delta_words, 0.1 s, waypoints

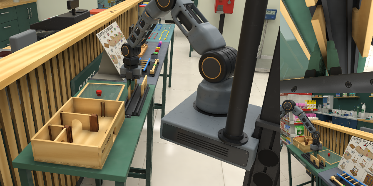R -38 536 1265, 0 100 0, 99 0 -17, 8. Base. Camera 600, 0 41 91, 100 -1 0

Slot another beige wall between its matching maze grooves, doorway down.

R left 3 up 81 near 7 tipaway 0 close 7 B501500500
